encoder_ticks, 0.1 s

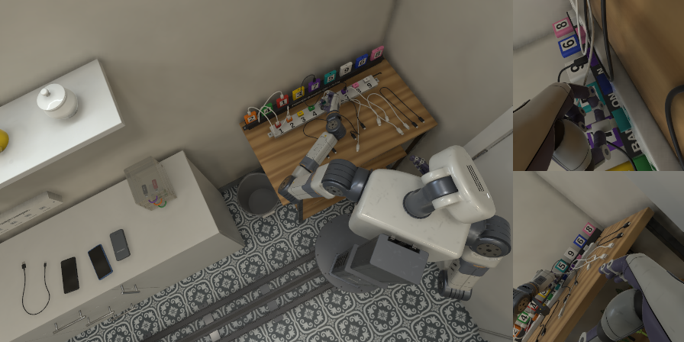R joints -25 12 -10 104 112 -45 -20, 346 -30 841, -3 100 2, 100 3 1, 96, tips 15 -12 123, 21 106 124, 4 106 125, -13 107 122, -28 104 102. L joints -9 29 -4 113 -33 -49 -15, 520 447 883, 36 88 -32, -92 38 -1, 2, tips 18 -34 106, 26 -59 110, 6 -45 64, -10 -42 57, -22 -41 52. Torso joints 722. Base. Camera -270 211 2256, 23 25 -94, 42 -90 -13
1765,2184,1937,3228,3326,1541,1821,96,15,-12,123,21,106,124,4,106,125,-13,107,122,-28,104,102,1945,2378,2005,3330,1668,1493,1882,2,18,-34,106,26,-59,110,6,-45,64,-10,-42,57,-22,-41,52,722,0,0,2048

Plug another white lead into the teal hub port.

1766,2184,1937,3228,3325,1541,1822,96,15,-12,123,21,106,124,4,106,125,-13,107,122,-28,104,102,1941,2376,2005,3324,1664,1499,1887,0,20,-51,97,21,-42,98,6,-45,63,-10,-43,56,-22,-42,51,722,0,0,2048
